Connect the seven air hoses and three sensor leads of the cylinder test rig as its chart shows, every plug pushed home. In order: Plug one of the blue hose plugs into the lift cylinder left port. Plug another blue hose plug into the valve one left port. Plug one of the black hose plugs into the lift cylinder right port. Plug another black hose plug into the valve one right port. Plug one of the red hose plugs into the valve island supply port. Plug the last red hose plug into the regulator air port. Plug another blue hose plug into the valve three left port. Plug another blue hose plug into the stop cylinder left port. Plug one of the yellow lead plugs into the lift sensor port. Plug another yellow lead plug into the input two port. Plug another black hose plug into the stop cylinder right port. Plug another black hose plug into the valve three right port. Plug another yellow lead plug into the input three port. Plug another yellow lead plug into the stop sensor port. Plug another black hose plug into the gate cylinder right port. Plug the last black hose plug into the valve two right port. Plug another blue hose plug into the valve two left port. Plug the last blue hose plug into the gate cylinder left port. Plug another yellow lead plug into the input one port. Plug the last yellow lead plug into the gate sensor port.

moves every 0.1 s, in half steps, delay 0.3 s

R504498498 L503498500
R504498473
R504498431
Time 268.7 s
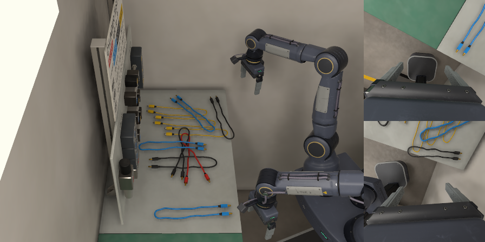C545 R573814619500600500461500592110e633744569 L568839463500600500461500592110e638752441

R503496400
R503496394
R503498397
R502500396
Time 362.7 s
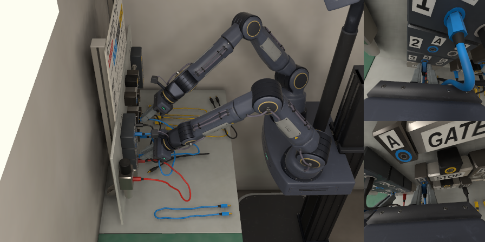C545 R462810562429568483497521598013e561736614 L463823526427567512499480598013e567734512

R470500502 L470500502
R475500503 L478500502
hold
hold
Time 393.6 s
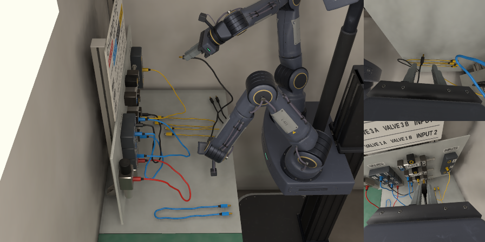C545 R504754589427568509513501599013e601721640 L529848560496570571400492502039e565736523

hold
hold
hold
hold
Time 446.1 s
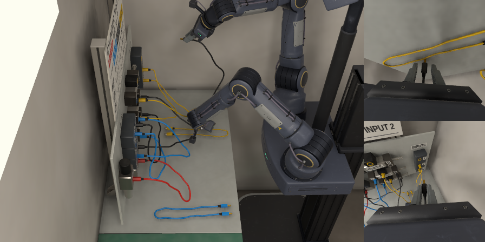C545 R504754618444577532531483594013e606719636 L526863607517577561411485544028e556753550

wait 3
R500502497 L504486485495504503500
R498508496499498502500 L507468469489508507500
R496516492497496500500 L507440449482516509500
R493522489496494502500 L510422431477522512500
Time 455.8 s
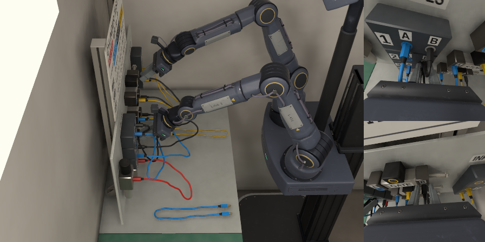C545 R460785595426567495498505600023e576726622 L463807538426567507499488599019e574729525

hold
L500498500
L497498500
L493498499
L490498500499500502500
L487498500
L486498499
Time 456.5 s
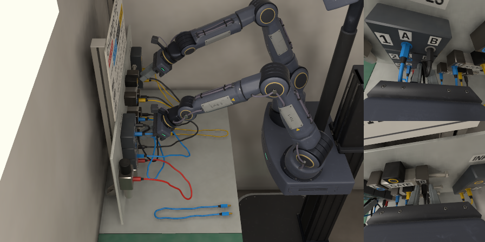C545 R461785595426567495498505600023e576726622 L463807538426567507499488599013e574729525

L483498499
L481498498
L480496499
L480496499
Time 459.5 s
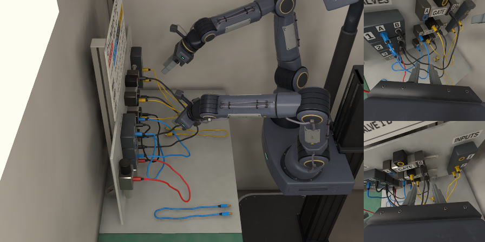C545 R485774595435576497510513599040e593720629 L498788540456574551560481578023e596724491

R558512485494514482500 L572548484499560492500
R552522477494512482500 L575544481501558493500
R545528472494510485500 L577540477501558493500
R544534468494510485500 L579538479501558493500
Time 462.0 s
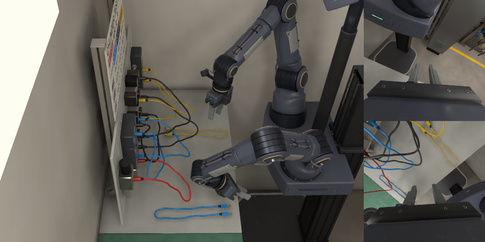C545 R532807564487599493563513577040e592719618 L562846499576565505529474408023e566749476

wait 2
R502498501
hold
R511506493497504497500 L502512494502510501500
R525522479495510491500 L502532476504526501500
R535534469493512487500 L482540468506532499500
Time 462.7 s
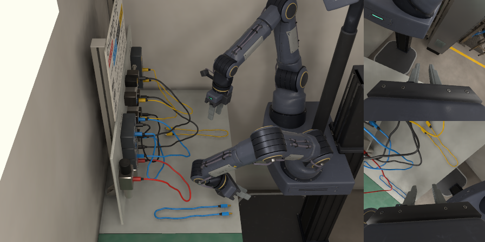C545 R532807564487599493563513577040e592719618 L562846499576565506529474408023e566749476

R536534468493514487500 L446532472504524501500
R535530472493514489500 L416520484503516503500
R530524475492512491500 L405514490503510503500
R524520483495508493500 L415510494
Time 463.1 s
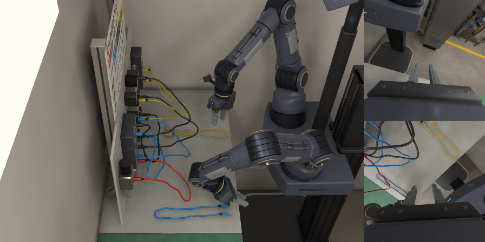C545 R537812560493599490569511572040e591720616 L559852494576565495514477404023e562753476

R516512490495506496500 L441506496502502501500
R511506493 L467502499
L487500500
hold
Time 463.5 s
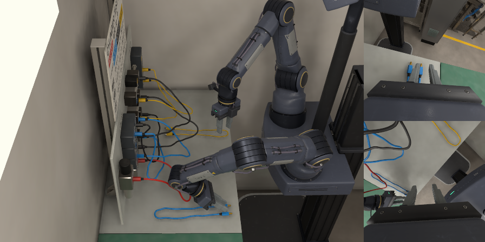C545 R542817555498599487575510566040e590721613 L541855492575566492508479403023e553763479

L502498501
hold
hold
hold
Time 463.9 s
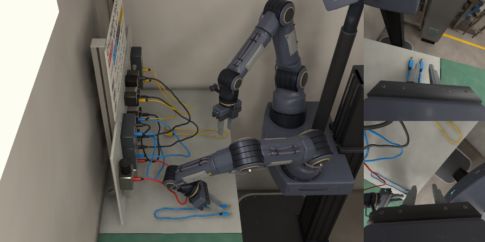C545 R543818554498599486576511565040e590721613 L538856492574566492508479402023e551765480

L509508502
L513518503
L522532502
L524540502
L523536503
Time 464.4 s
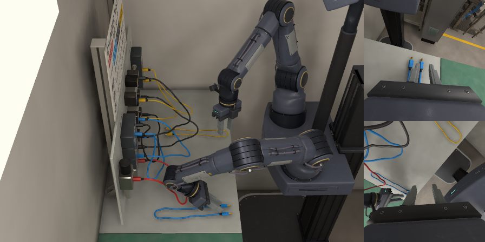C545 R543818554498599486576511565040e590721613 L538856492574566492508479402023e551765480

L515524504
L509512502
L504504501
hold
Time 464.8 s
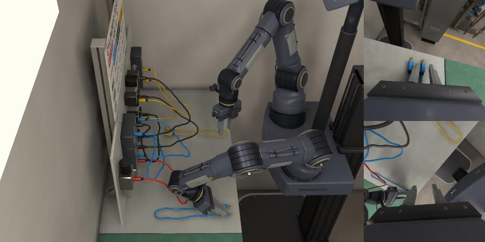C545 R543818554498599486575511565040e590721613 L542864492575566492508479402023e550768479

L502498501500500500477
hold
hold
hold
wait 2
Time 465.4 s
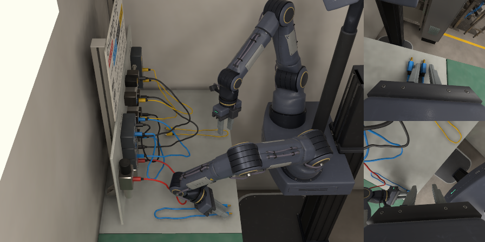C545 R543818554498599486575511565040e590721613 L543865492575566492508479402023e550769479

hold
hold
L503488503
R502500501498502499500 L507476503
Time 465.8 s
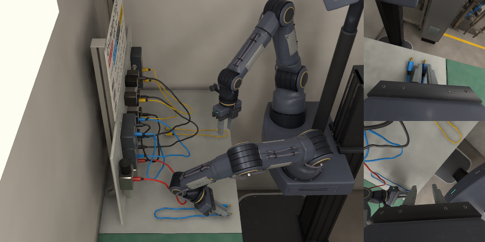C545 R543818554498599486575511565040e590721613 L543865492575566492508479403012e550769479

R503502500 L527464504
R502502501498504499500 L552458506498498499500
R502504501500504497500 L579464507498494499500
R502504501498504496500 L592470513501490498500
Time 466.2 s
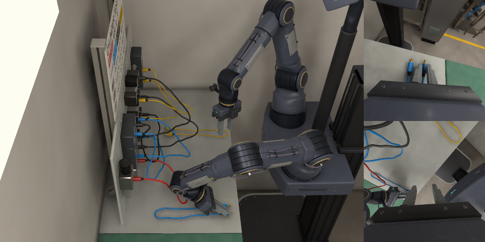C545 R543818554499599485576511564040e589721613 L544863492575566492508479402012e551767478

R500506500495506496500 L572456522501480498500
R499506502495508496500 L536434529502470501500
R497508503495508496500 L500408538500458503500
R499510502495508496500 L478392544502452504500
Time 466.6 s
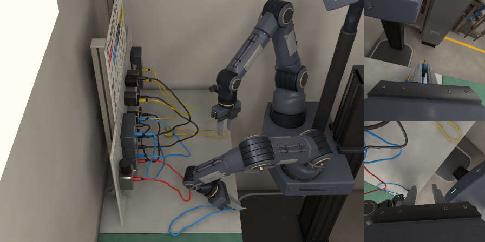C545 R543819554500599485578509562040e588721613 L558856494575566495511479403012e560757475

R500510500494510495500 L465386546501452506500
R500510500494510495500 L465386546501454506500
R499512502491512495500 L467384548499454507500
R499512502491512495500 L469388545499456507500
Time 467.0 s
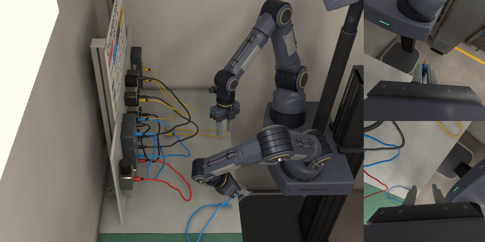C545 R542821554502598481581509557040e587721613 L560839501572568515538480410012e572745475

R497512500491512495500 L466388545499458507500
R497512500493510497500 L464392548501460506500
R497514500493512497500 L456394552501458506500
R500512500494512495500 L450400555499458504500
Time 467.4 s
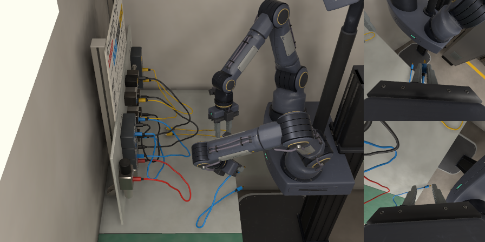C545 R541823553504597475586509550040e585722614 L553815510560571537566483427012e585734478

R500512500492512494500 L448404555497458503500
R499512502491512495500 L448402555499460502500
R497512500493512497500 L458404546499464502500
R498512499493512497500 L472412534497468500500
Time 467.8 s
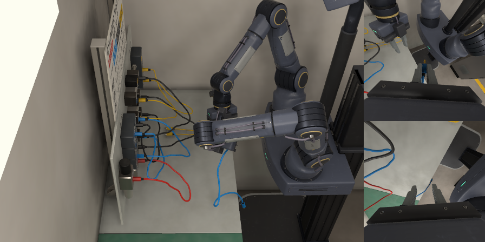C545 R540826553505595470590508542040e583723614 L544794520543574551585485450012e593728482

R498512499493510497500 L487420520498472499500
R499512502493510497500 L495424509500474497500
R499512502493512497500 L500426503498474496500
R500512500493512497500 L506426499498476496500
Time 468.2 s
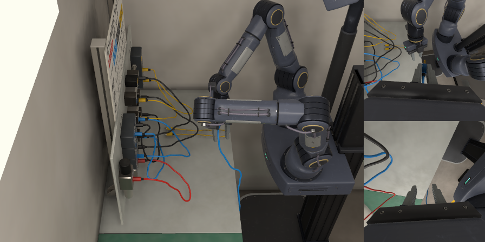C545 R540829553506593464594507533040e580724615 L535774529528575559595485474012e596726485

R498512499494512498500 L508424499498474496500
R498512499494510498500 L510430498498474496500
R500508500 L508456499500484497500
R500502503498502499500 L504482501
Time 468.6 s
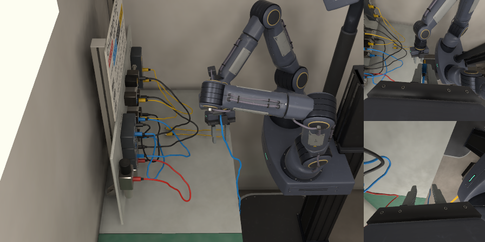C545 R539832553505591459597506525040e578725616 L534758530518576563598482493012e601724486

hold
L502500501
hold
hold
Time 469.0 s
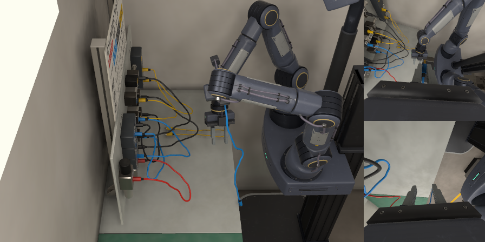C545 R539834552504590456598505521040e576726617 L535749529512576564598480505012e604723487

R503500500
hold
R503498500
hold
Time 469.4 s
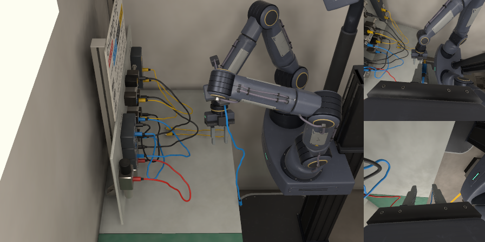C545 R539834553504590456598505521040e576726617 L535749529512575565598480505012e604723487

hold
hold
R502504501497506500500 L504470501498486499500
R500510500494510498500 L507444501498474499500
R500512500494510498500 L501446506498474499500
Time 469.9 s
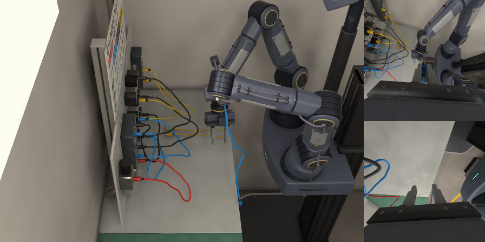C545 R539834552504590456598505521040e576726617 L535749529512575564598480505012e604723487

R497512500495510496500 L490464512500482497500
R496514499495510496500 L478486521501492496500
R496514499495512496500 L472498526501498496500
R498512499496510499500 L470504527501498498500
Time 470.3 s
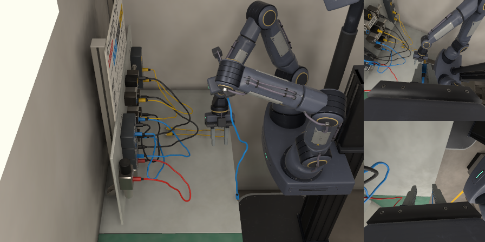C545 R538836552503588453599505514040e575727618 L535740530503576565596479520012e607723487

R498510499496510499500 L470504527500494503500
R497512497497510497500 L470504527499488507500
R497512497497510497500 L470504527498482509500
R497512497498508499500 L470504525498478512500
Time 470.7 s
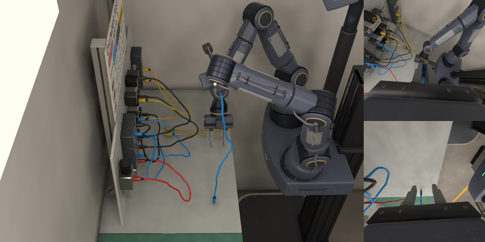C545 R537839552501587450600503507040e572728618 L528740535503576565595477522012e600724488

R498510496498508499500 L469502526497478513500
R498510496498508499500 L469504526496480512500
R497512497497510497500 L469506526497484510500
R497512497497510497500 L470514525497486507500
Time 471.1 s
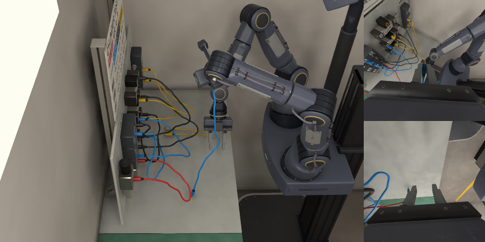C545 R536842551499586449600501500040e570730618 L521741540489576564592484535012e600723489

R496510499498508499500 L474522523497490503500
R497508497497508500500 L478534518498492499500
R497508497496508499500 L482544513498492496500
R500510500496506499500 L483548512498494496500
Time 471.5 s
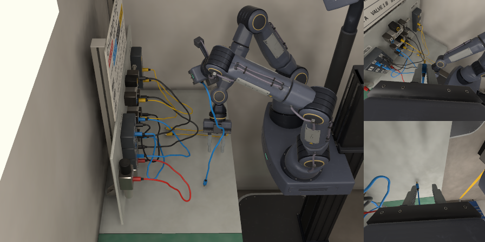C545 R535844550497585448600499493040e567732618 L514743545478577560588490546012e600723490

R500508500496506499500 L486542512495496496500
R500506500496506499500 L491530508497496497500
R498504499497506500500 L496516505
R500504500497504500500
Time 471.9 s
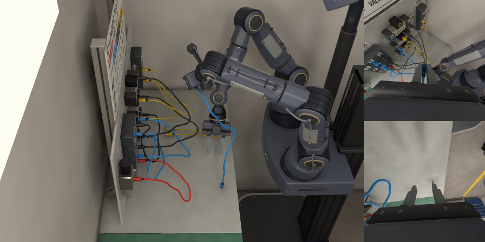C545 R534846549495584446599498488040e564734619 L510753548477578558586488550012e597723491

L503500500498500499500
hold
R502500501500502500500
hold
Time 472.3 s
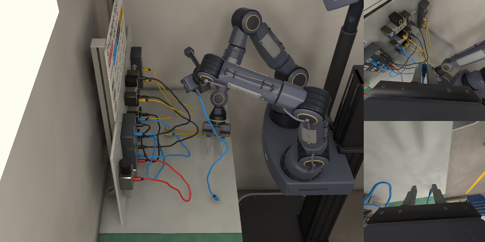C545 R534848549493583444599498485040e562735621 L509756549477579557585488551012e596724491

hold
hold
hold
hold
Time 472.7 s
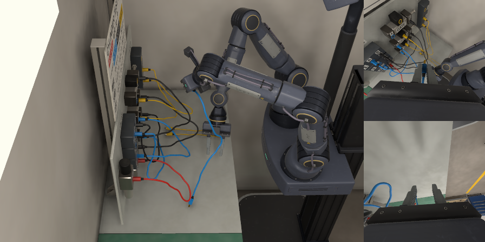C545 R534848549493583444599498484040e562736621 L509756549477579556585488551012e595724491

hold
hold
hold
hold
